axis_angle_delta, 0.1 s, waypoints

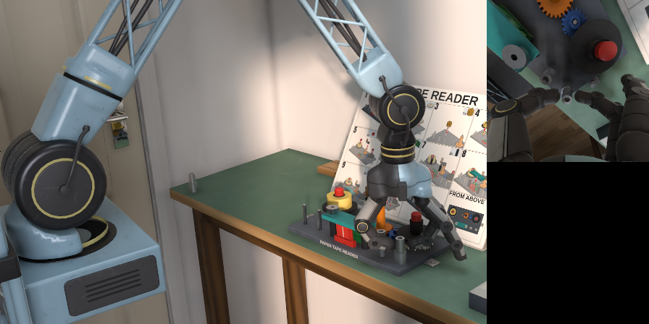R 637 -117 42, 1 0 -100, 82 -57 1, 24, tips 0 -25 158, 30 103 173, 0 22 160, -30 101 173. Base. Camera -125 -1006 621, 43 85 -32, 87 -48 -9

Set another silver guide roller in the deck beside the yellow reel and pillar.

position: 0.1 0.1 0.1; rotation: -0.08 -0.03 -1.00 0.6; gripper: 2.7; thumb: 0.0 -0.1 0.0; index: 0.0 2.0 -1.4; middle: 0.0 0.2 0.0; ring: 0.0 1.8 -1.2
base: 0.0 0.0 0.0
